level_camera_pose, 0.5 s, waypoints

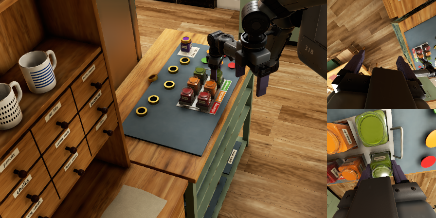R 162 1259 1616, 0 100 -1, 41 1 91, 55. L 191 750 919, 0 100 0, -43 0 90, 94. Base. Camera 1333, -6 67 74, 100 8 0
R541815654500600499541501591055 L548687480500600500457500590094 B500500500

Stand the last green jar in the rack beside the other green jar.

R541816654501600500541500591070
